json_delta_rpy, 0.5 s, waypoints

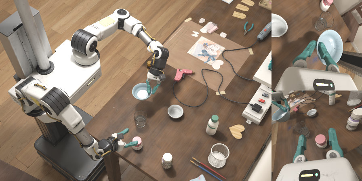R 485 -22 126, 32 88 -34, 94 -34 0, 61. L 414 243 128, 17 -65 -74, -84 -49 24, 3. Camera 973 -594 1573, -35 45 -82, 80 59 -2

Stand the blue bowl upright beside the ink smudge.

{"right": {"position": {"x": 0.1, "y": -0.2, "z": 0.0}, "rotation": {"roll": 0.1, "pitch": 0.0, "yaw": 0.0}}, "left": {"position": {"x": -9.3, "y": 6.4, "z": -50.9}, "rotation": {"roll": -4.3, "pitch": 3.2, "yaw": -0.3}, "grip": 0.00}}
